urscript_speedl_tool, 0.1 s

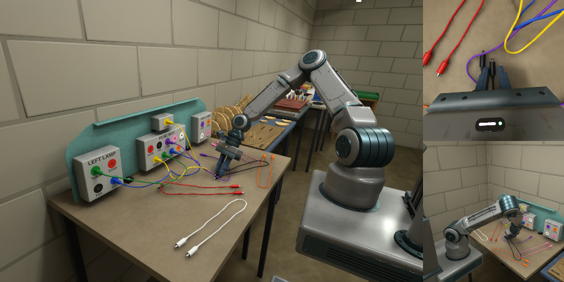R 55 477 849, -38 87 -32, -65 0 76, 19. Base. Camera 492, 2 37 93, 100 -4 0

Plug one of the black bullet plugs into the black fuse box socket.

speedl(in_tool([0.000, 0.000, 0.000, 0.00, 0.00, 0.00]), a=5)
rq_move(246)
set_base([0.000, 0.000, 0.00])
